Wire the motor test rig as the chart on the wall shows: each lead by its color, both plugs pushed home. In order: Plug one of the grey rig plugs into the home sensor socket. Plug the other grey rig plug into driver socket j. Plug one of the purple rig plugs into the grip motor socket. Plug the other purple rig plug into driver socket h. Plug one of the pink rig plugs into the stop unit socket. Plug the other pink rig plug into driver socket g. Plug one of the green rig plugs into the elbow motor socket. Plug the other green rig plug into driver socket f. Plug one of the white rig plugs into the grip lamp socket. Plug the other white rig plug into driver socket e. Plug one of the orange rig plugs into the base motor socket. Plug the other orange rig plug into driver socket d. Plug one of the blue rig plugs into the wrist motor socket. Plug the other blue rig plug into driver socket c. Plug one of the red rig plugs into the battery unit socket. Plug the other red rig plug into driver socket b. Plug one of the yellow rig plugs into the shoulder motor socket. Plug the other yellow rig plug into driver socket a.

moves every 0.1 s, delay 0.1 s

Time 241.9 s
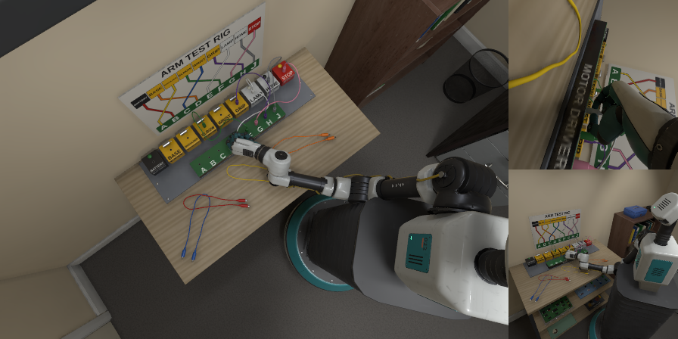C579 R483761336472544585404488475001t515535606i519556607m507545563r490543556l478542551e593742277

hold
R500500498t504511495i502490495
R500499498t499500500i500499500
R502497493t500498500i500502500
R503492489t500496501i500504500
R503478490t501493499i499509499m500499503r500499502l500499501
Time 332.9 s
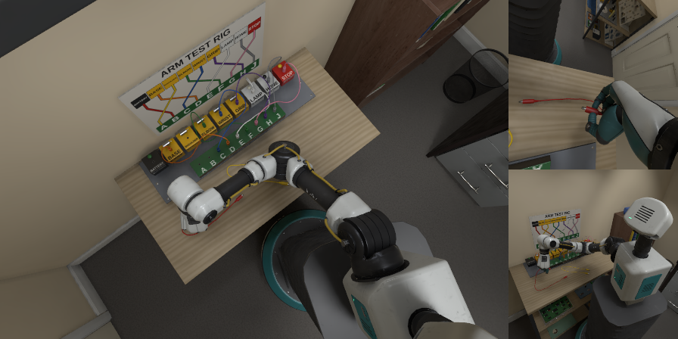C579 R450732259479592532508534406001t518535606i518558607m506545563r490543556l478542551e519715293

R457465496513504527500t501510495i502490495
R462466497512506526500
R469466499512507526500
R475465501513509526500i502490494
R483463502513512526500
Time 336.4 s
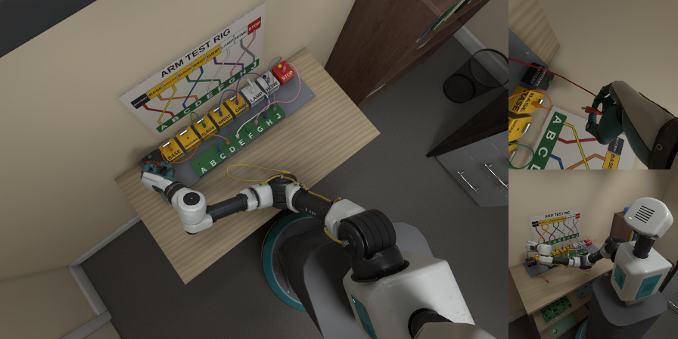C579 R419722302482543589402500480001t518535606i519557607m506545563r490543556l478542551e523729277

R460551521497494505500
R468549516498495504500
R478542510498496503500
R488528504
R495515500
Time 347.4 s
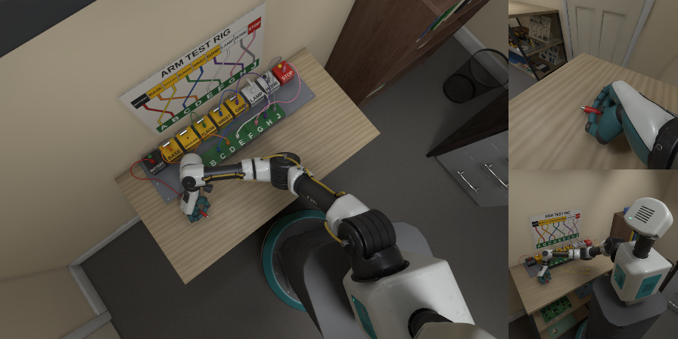C579 R452773260541585466437500423000t518535606i519557607m506544570r490540562l479539556e525719293

R502474499t500504498i501496499m500500497l500500498
R501478500m500500497r500501497l500500498
R501487499i501495498m500500497l500501498
Rm500500497r500501498l500501498
hold
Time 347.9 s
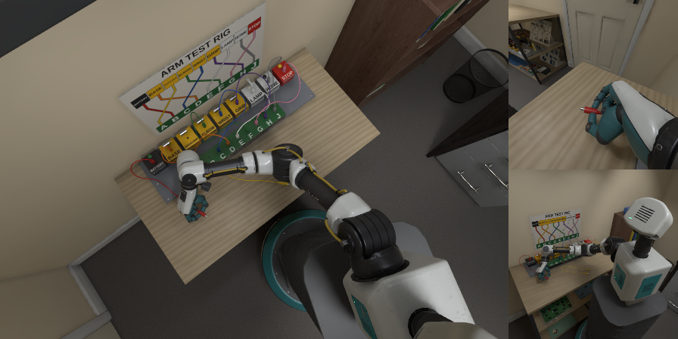C579 R452764260541585467436500423001t517535606i519558608m507544565r490541558l479540553e526716297

Rm500501498r500501498l500501499
hold
R501489501
R501474505
R499457512500500500500
R497445520
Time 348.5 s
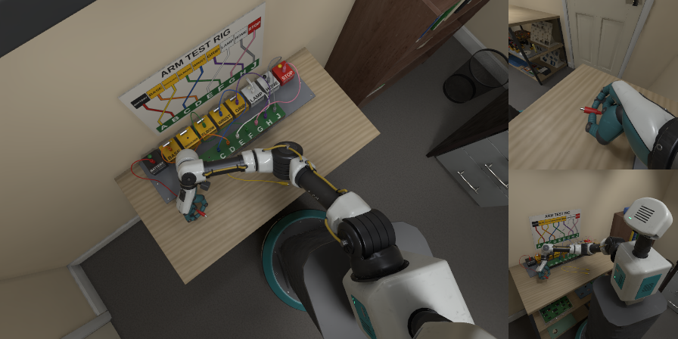C579 R452758261541585467437500423002t517534606i519557608m507545562r490542556l478541551e526710302

R495441527503502499500
R494446531510504498500t501506498r500501500l500501500
R494454532518507496500t501507497i501494497
R495465530524509496500t501508496i501493496
R496473527528510497500t501509496i501492496
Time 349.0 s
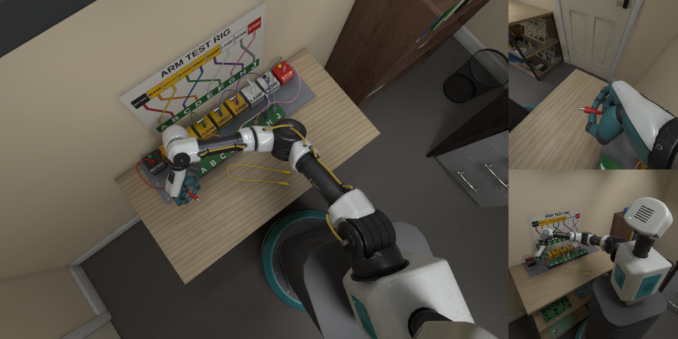C579 R449732276542588479432515429002t518535606i519557608m507545562r490543556l478542551e523694310

R497479525529511499500t501510495i502491495
R498483523529511501500t501511494i502490495
R498486523529511503500
R499489522530511505500
R500492521529510507500
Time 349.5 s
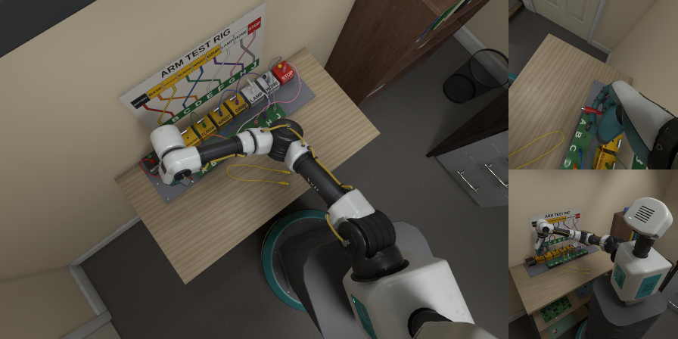C579 R447724291541590516420544460001t518535606i519557607m507545562r490543556l478542551e520697307

R501495520529509509500
R501498520528507512500
R503502520528506514500
R504505520527504516500
R506509519526503518500
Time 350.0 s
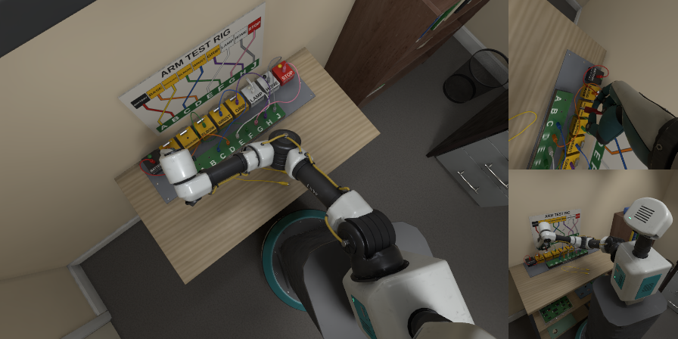C579 R446722303529580553407537494001t518535606i519557607m507545562r490543556l478542551e525706304

R507513518524501520500
R509519516522499521500
R511525514520496521500
R514531512517495520500
R517537509514494518500
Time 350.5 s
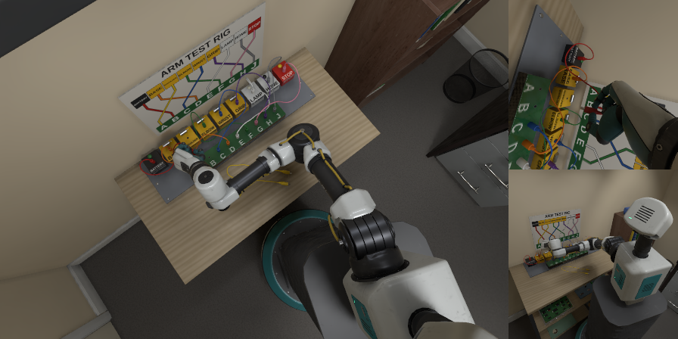C579 R450732313503559581400503501001t518535606i519557607m507545562r490543556l478542551e545708312

R517538505510495512500
R516536501506497506500
R511526499t501509495i501492496
R507515499501499501500t501506497i501495498r499501499
R503506499t500505498
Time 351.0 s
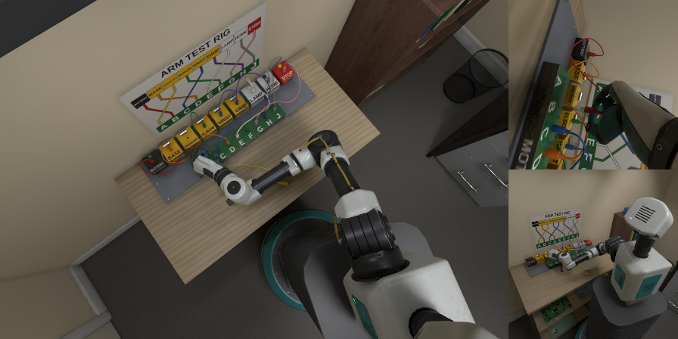C579 R456748315490549587401488495001t518535606i518557607m507545562r490543556l478542551e558718307

R501501499i501496498
hold
hold
hold
hold
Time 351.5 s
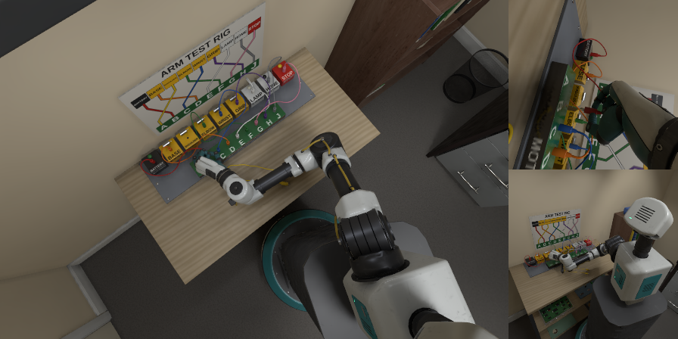C579 R457749316489548587401488494002t517535607i519557608m507545562r489544556l478542551e559718306

R499498499
hold
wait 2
R500508499501501501500
R499517498501501502500
R500519498
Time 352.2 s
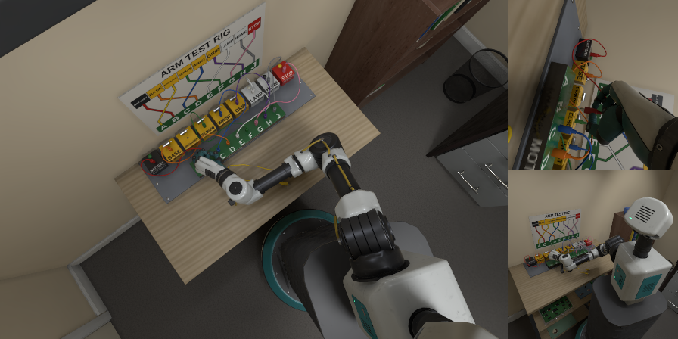C579 R456752316490548587401487495002t517535607i519557608m507545562r489544556l478542551e559722302

R500512499
R501508499
R500506499
R500505499
R500503499
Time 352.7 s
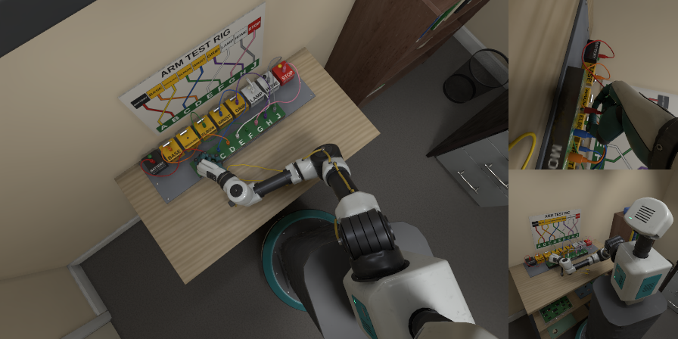C579 R456758315489547587401486495002t517535607i519557608m507545562r489544556l478542551e560726299

R500502499
R500502500t503506497i501494498
Rt502508496i501493496
Rt502509496i501492496
Rt502510495i501491495
